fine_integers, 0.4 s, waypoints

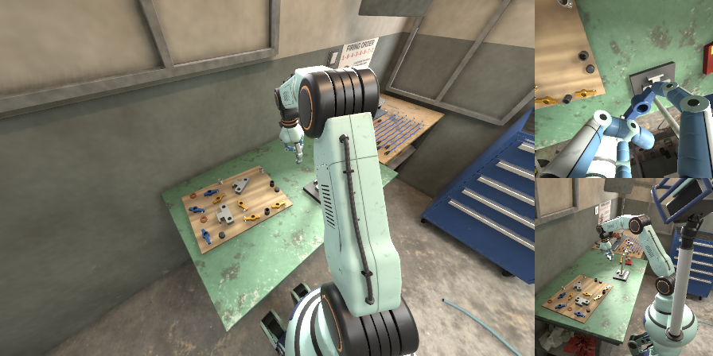R 448 -297 211, -16 -13 -98, -69 -69 20, 65, tips 0 28 103, 47 25 147, -36 18 149. Base. Head -37 47. Camera 38 161 709, 55 -42 -73, -61 -80 0
44786,-29675,21095,27335,-11371,-1424,6522,0,2837,10276,4654,2464,14731,-3650,1821,14876,0,0,0,-6515,8146

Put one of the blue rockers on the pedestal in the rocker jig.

37360,-35729,26186,24025,-17684,-2228,5012,0,2827,10282,3494,2194,14687,-2594,1642,14693,4,-1,-3,-6512,8147
